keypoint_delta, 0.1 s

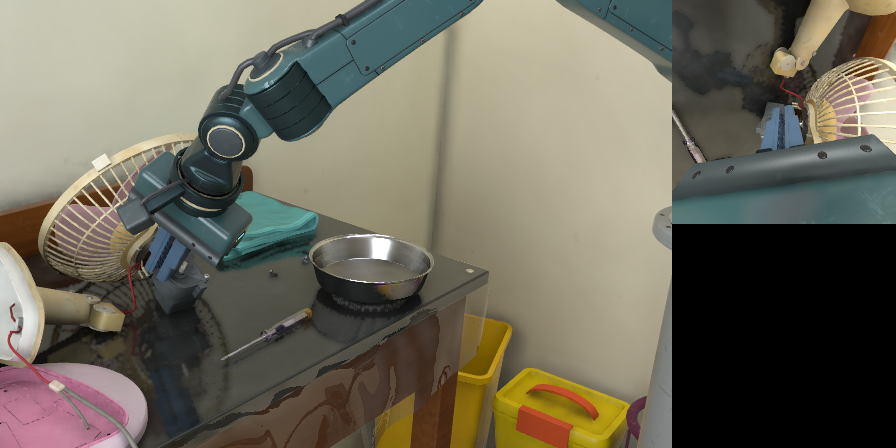R -170 356 810, -40 82 41, -82 -52 25, 5. Camera 426, 1 35 94, 100 -4 0

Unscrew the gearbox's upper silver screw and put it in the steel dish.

R499499501502504495497498502
